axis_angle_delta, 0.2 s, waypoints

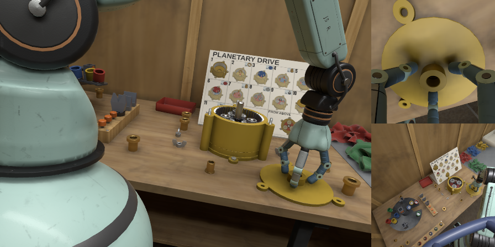R 261 -459 23, 0 1 -100, -82 -58 0, 56, tips 0 -36 146, 30 18 146, -31 18 147. Base. Camera -334 -211 342, 93 7 -35, 12 -99 12

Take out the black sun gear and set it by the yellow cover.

position: 0.0 0.0 0.0; gripper: 5.6; thumb: 0.0 0.0 0.0; index: 0.1 0.1 0.0; middle: 0.0 0.1 0.0
base: 0.0 0.0 0.0
